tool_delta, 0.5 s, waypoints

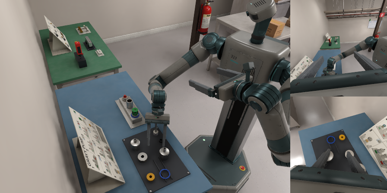R 52 955 714, -6 84 -54, -99 0 10, 69. L 238 499 696, -43 31 85, 88 -9 47, 128. Base. Camera 1076, 0 65 76, 100 1 0

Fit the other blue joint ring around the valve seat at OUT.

R545443606510511485503 L500500499500500500500 B500500500
